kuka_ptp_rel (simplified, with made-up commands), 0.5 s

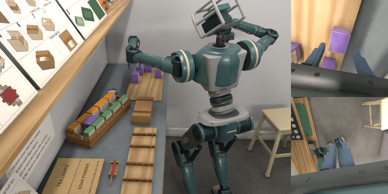R joints 100 64 -75 119 -75 109 73, 369 -274 250, 1 -1 -100, -27 -96 1, 15. L joints 91 40 -92 62 -89 89 -4, 587 325 123, 1 0 -100, 43 90 0, 66. Torso joints 333. Base. Camera -1223 850 943, 82 -27 -49, -33 -94 -3

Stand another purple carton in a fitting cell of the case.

L: PTP_REL {A1 -1.93, A2 0.35, A3 -0.32, A4 0.89, A5 -0.55, A6 -2.01, A7 1.10}
L: GRIP(62.1)
